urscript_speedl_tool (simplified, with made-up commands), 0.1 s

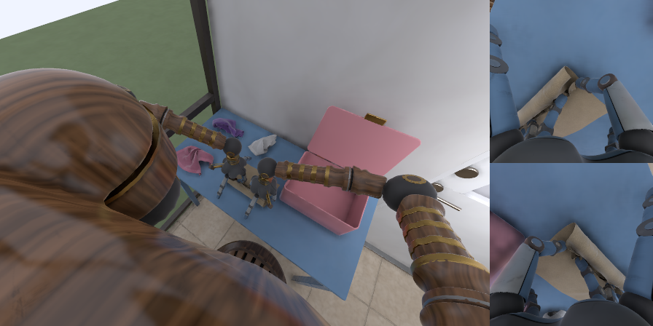R 88 873 343, 0 100 0, -82 0 58, 32, tips 0 -26 179, 146 0 157, 0 26 179, -143 0 160. L -54 873 445, 0 100 0, -82 0 58, 32, tips 0 25 179, 145 0 158, 0 -26 179, -145 0 158. Base. Head 35 58. Camera 1685, 0 85 53, 100 0 0

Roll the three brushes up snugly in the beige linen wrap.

right: speedl(in_tool([-0.014, -0.002, -0.030, 0.00, 0.00, 0.00]), a=5)
right: rq_move(213)
right: set_thumb([0.000, 0.000, 0.000])
right: set_index([0.000, 0.000, 0.000])
right: set_middle([0.000, 0.000, 0.000])
right: set_ring([0.000, 0.000, 0.000])
left: speedl(in_tool([-0.014, -0.003, -0.030, 0.00, 0.00, 0.00]), a=5)
left: rq_move(213)
left: set_thumb([0.000, 0.000, 0.000])
left: set_index([0.000, 0.000, 0.000])
left: set_middle([0.000, 0.000, 0.000])
left: set_ring([0.000, 0.000, 0.000])
set_base([0.000, 0.000, 0.00])
set_head([0.00, 0.00])
